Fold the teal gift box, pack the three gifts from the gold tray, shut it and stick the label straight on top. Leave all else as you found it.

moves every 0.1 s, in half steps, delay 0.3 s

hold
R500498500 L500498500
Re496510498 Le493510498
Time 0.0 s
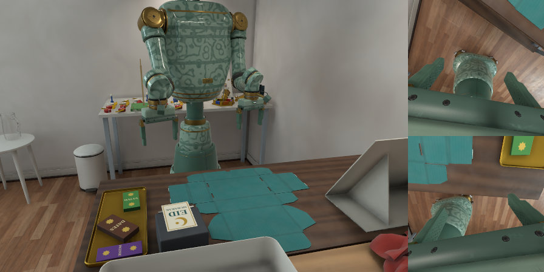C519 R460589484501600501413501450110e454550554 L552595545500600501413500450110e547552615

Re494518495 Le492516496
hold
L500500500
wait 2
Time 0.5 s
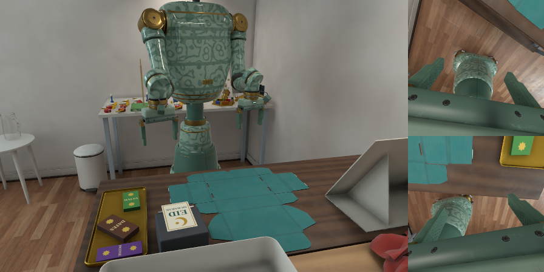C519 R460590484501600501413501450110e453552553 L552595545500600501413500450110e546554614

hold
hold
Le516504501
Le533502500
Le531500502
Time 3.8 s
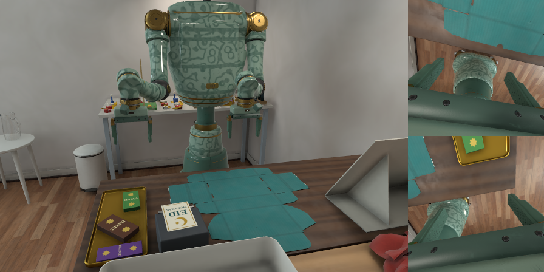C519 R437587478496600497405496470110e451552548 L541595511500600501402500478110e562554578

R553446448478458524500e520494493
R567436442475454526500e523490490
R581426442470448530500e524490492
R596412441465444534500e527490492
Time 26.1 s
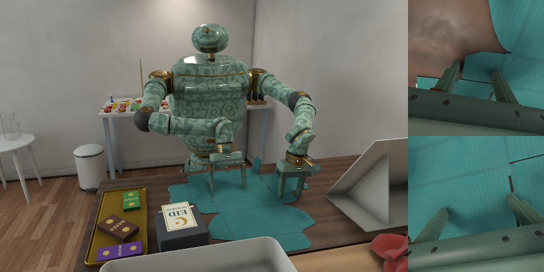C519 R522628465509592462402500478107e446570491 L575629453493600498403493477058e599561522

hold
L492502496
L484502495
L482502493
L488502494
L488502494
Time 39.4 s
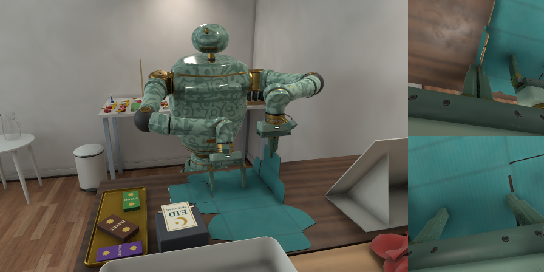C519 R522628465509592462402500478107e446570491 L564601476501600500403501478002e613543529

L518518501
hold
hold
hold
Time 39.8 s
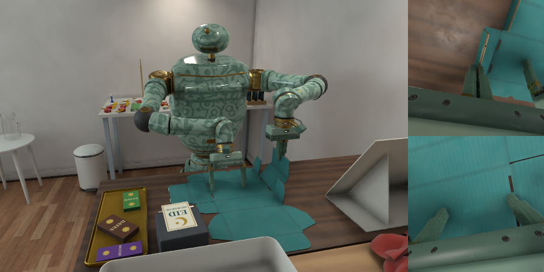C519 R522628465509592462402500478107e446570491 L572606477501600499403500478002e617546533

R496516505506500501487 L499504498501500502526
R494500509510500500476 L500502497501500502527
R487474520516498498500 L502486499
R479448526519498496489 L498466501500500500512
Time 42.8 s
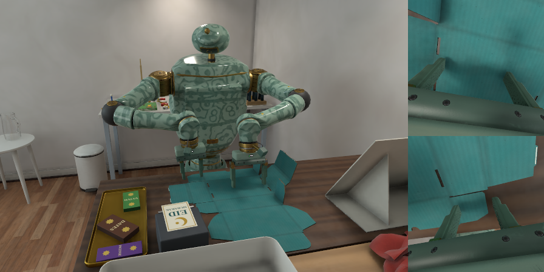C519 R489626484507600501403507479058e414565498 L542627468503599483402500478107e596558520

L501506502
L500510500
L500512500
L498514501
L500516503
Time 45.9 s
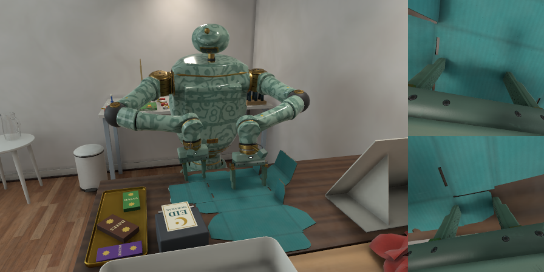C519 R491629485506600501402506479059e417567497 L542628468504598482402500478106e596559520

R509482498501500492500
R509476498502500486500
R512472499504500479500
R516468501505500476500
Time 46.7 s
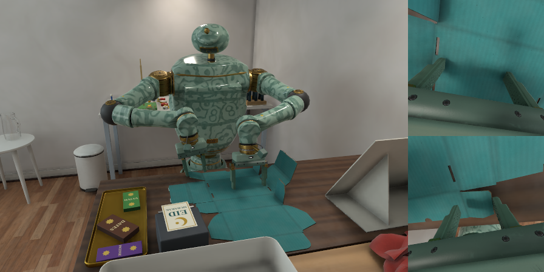C519 R493621486520598504404520480059e410565500 L542628468504598483402500478106e596559520

R521484502505500474500
hold
R507506500
hold
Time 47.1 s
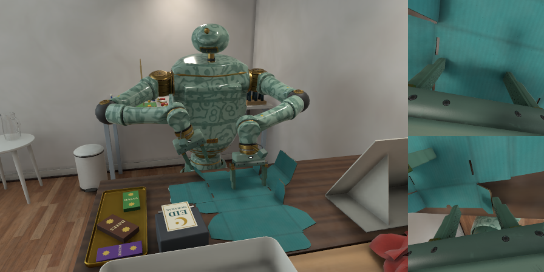C519 R497613486542590509412543481058e405566503 L542628468504598482402500478106e596559520

R510506500502500496500
R524500502503500488500
R542498506504500479500
R556508508504500479500
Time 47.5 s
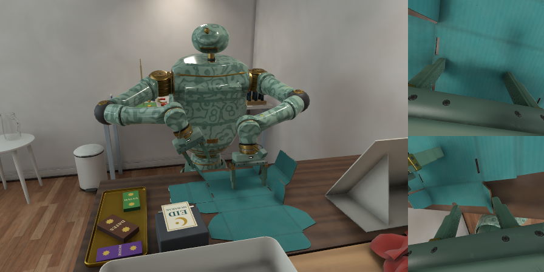C519 R498612486544589509413545481058e405566504 L542628468504598482402500478106e596559520

R563524510506500481500 L498530501
R562544509506500478500
R556542508505500474500
R540532507504500475500
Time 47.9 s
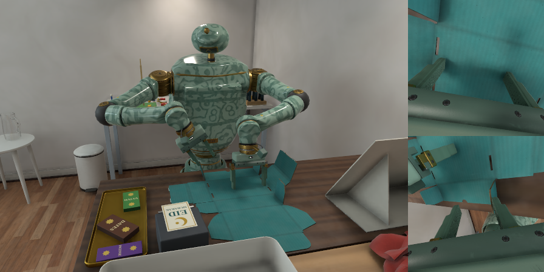C519 R506609488554584511418555483056e408570503 L542628468504598482402500478106e595559520

R527530502503500478500 L501528502
R514520499
R503508498
R490490497499500508500
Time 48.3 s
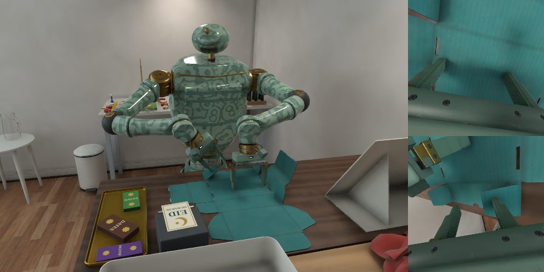C519 R516618490566573514428568485058e411580506 L542628468504598482402500478106e596559520

R475478494496500518500
R455470486494500529500
R436470478493500538500
R435476456494500539500
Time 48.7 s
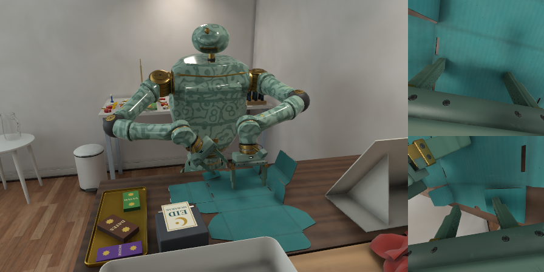C519 R515617490566574514428567485057e410578505 L542628468504598483402500478106e596559520

R444484435495500536500
R461496414494500532500
R476504401494500529500
R485518396496500528500
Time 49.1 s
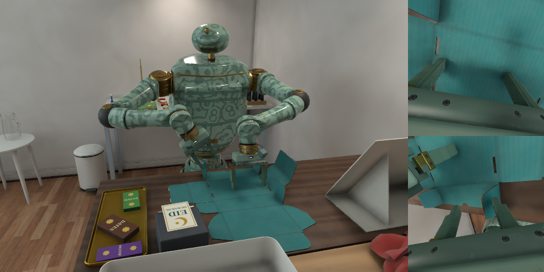C519 R503612484545589510413546481058e410566500 L542628468504598482402500478106e596559520

R490530397496500528500
R494534399495500526500
R497536402494502525500
R500538413494502519500
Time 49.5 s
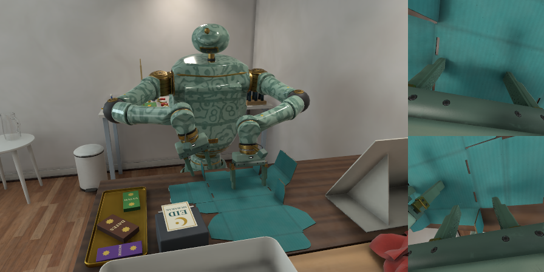C519 R498614463525597506406526480058e423562493 L542628468504598483402500478106e596559520

R504540429495500514500
R506534451496500508500
R505526466498500504500
R503516480
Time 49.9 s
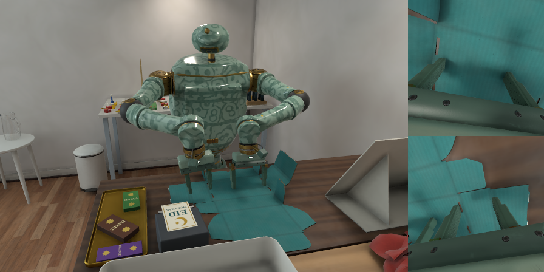C519 R498621444510599503403510480058e440563490 L542628468504598483402500478106e596559520

R501508492498500501500
hold
hold
hold
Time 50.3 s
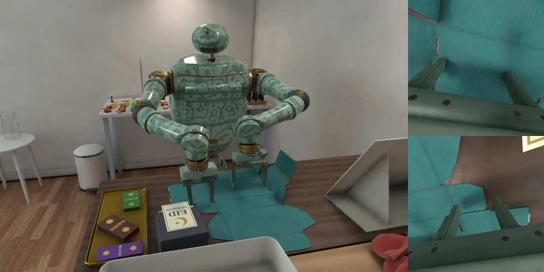C519 R498626438507600502402508479058e446564490 L542628468504598483402500478106e596559520

hold
R502504496
hold
hold
R500502497
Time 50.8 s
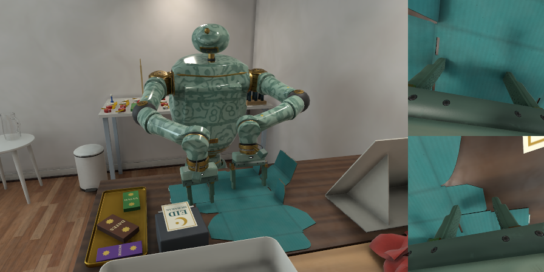C519 R498626438507600502402507479058e446564490 L542628468504598483402500478106e596559520

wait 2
R500504497
R504506495
R504510495
R503512498
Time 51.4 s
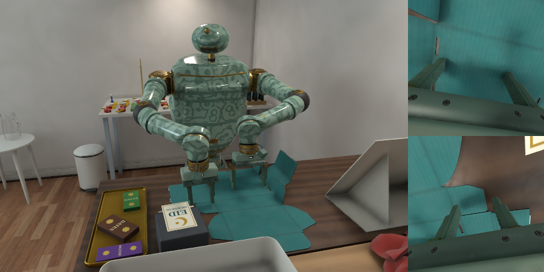C519 R499626438507600502402507479058e446564490 L542628468504598483402500478106e596559520

R502512499
R500512497
R500514497
R500514497
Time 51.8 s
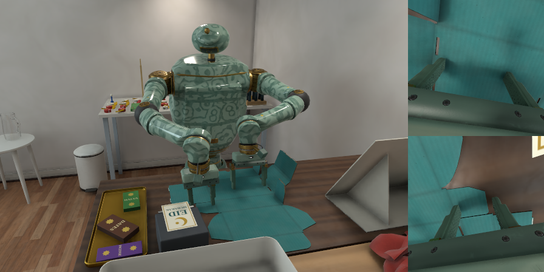C519 R499628438507600502402507479058e447565490 L542628468504598483402500478106e596559520

R500502497
hold
hold
hold
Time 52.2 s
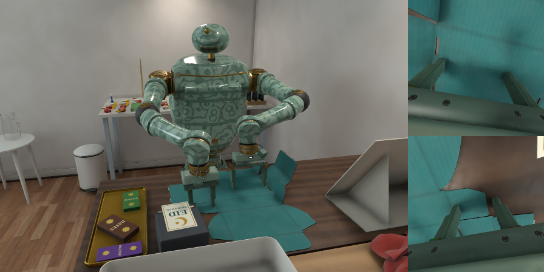C519 R499629437507600502402507479058e448565490 L542628468504598482402500478106e595559520

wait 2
R508502501
R517502502
R518502501
R514502499
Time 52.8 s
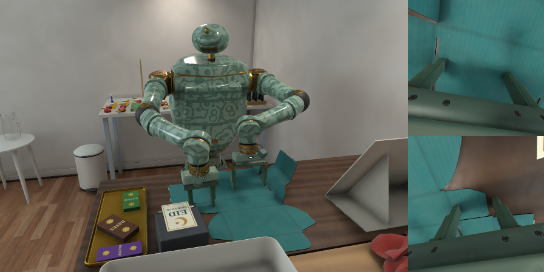C519 R500629437507600502402507479058e448565490 L542628468504598483402500478106e596559520

R510502500
R510500500
R510496500
R510492500500498497500
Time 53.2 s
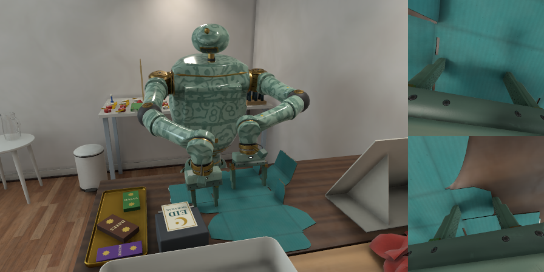C519 R502629438506600501402506479058e450565490 L542628468504598483402500478106e596559520

R510484500501498492500
R511478502504498485500
R514472502504500479500
R517468502505500476500
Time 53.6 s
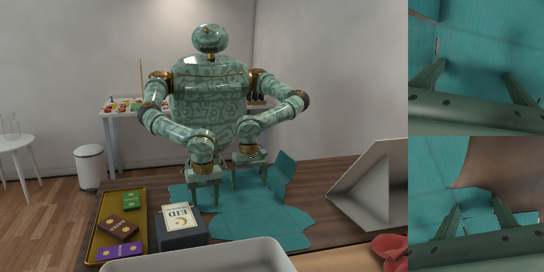C519 R502627438507600502403508479059e449565490 L542628468504598483402500478106e596559520

R522466503506498471500
R527464502508498467500
R531466504510500463500
R532472506508500464500
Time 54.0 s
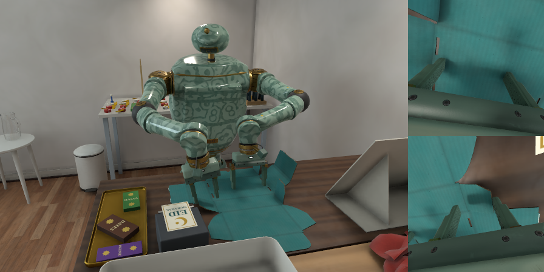C519 R503620438522597505405523479059e443564490 L542628468504598483402500478106e596559520

R522486503505500474500
R514500502
hold
hold
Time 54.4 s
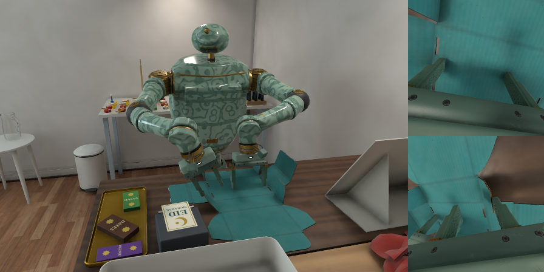C519 R508613439543590509412544481058e439565490 L542628468504598482402500478106e596559520

R525502504503500488500
R543498508506500478500
R557510510506498478500
R563526510506498481500 L500530503
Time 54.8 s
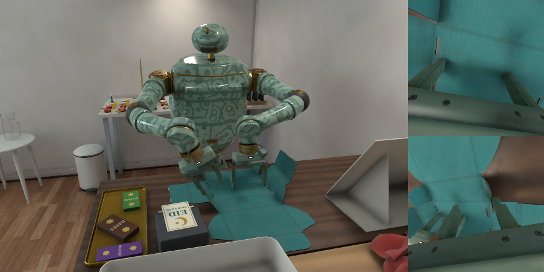C519 R509611440546588509414547481058e439565490 L542628468504598482402500478106e596559520

R560546510506500481500
R556540508506502475500 L500532503
R540530507504500475500 L501530502
R528530504504500479500 L501528502
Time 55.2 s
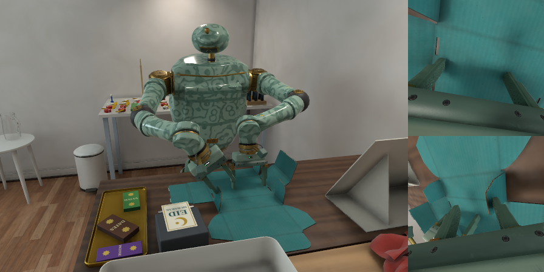C519 R521614442558580513422560483057e444570491 L542628468504598482402500478106e596559520

R514522499503500488500
R503506498500500497500
R490490497498500507500
R478480494498502517500
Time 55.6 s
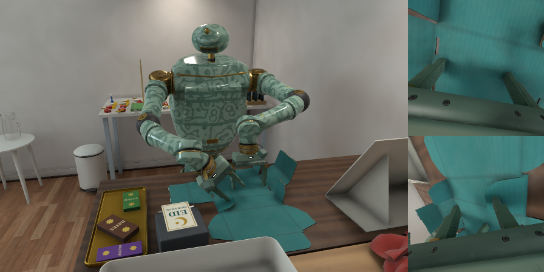C519 R528620444569571516431571485057e447577493 L542628468504598483402500478106e596559520

R456474488494502529500
R439470488492500536500
R430476503494500535500
R427486520495500534504e443462498
